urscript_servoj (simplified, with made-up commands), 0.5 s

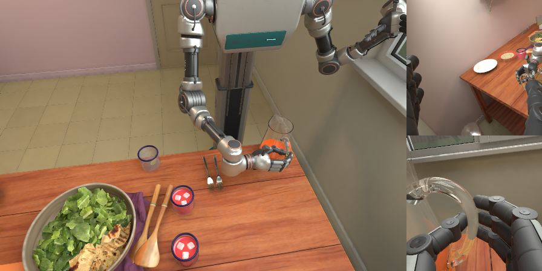R joints 25 8 -25 76 101 -72 9, 554 47 135, -7 100 -7, 100 6 -4, 7, tips 0 -15 144, 23 8 145, 0 10 146, -23 6 146. L joints -7 28 69 126 -69 89 -148, 336 434 500, 80 -60 -7, -57 -72 -40, 126, tips 0 76 145, 23 -74 147, 0 -74 147, -23 -74 147. Torso joints 921. Base. Camera 1084 -361 890, -67 9 -73, 14 99 -1
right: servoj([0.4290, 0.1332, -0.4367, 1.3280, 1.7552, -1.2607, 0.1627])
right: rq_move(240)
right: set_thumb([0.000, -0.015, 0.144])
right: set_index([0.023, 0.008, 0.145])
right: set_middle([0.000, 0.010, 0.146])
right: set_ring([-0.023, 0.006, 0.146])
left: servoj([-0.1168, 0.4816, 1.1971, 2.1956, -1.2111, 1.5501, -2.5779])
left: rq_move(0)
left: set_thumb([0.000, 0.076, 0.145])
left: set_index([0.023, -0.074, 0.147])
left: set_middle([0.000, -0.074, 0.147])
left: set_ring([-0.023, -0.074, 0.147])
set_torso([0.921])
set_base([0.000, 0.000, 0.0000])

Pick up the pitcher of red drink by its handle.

right: servoj([0.4318, 0.1647, -0.4487, 1.4102, 1.7731, -1.2478, 0.5011])
right: rq_move(255)
right: set_thumb([0.000, 0.012, 0.130])
right: set_index([0.023, -0.002, 0.142])
right: set_middle([0.000, -0.004, 0.140])
right: set_ring([-0.023, -0.012, 0.136])
left: servoj([-0.1178, 0.4804, 1.2004, 2.1972, -1.2088, 1.5514, -2.5778])
set_base([0.000, 0.000, 0.0001])
